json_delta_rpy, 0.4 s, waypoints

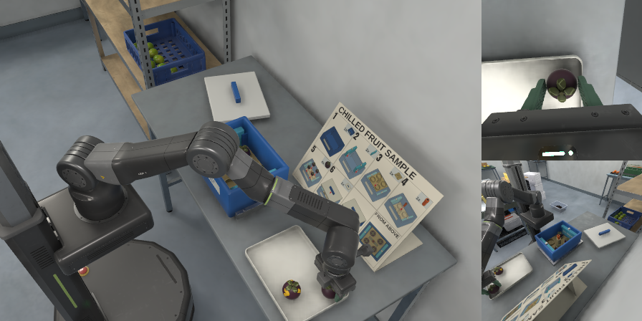R 439 -632 38, 9 -1 -100, -13 -99 0, 52. Base. Camera -70 -905 1130, 40 54 -74, 80 -60 0

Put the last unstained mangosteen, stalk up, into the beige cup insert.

{"arm": {"position": {"x": -0.1, "y": 17.5, "z": 90.0}, "rotation": {"roll": -0.1, "pitch": -0.1, "yaw": 0.0}, "grip": 0.43}, "base": {"forward": 0.0, "left": -0.1, "turn_left": 0.0}}
